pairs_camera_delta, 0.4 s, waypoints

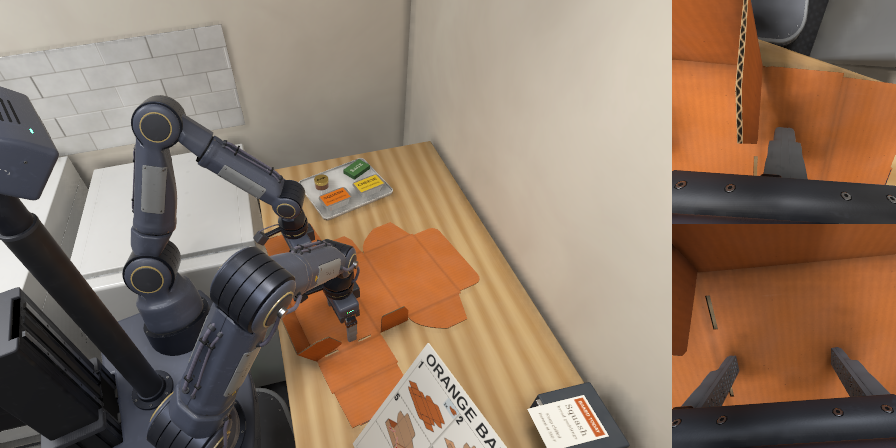R 13 224 1063, 7 69 72, -43 -63 65, 99. L -94 100 1179, 6 70 71, -42 -63 65, 0. Base. Camera 933, -6 -70 -72

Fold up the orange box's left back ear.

R: position x=+0 y=+10 z=+8 rotation rx=-0.3 ry=-0.2 rz=+0.2 grip=+1 | L: position x=+51 y=-59 z=+41 rotation rx=+0.1 ry=-0.1 rz=+0.0 grip=+1 | base forward=+0 left=+0 turn_left=+0.0
